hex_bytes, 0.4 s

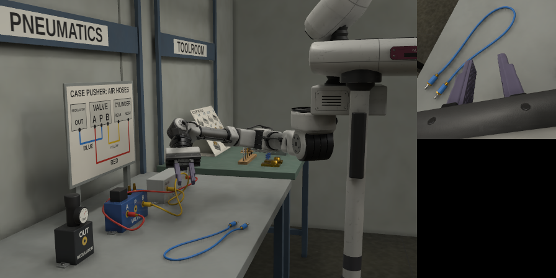R -73 318 1350, 14 60 -79, -98 0 -18, 31. Base. Camera 468, 0 14 99, 100 1 0

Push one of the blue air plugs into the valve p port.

84F748872AEA7D15C7B8E800800800
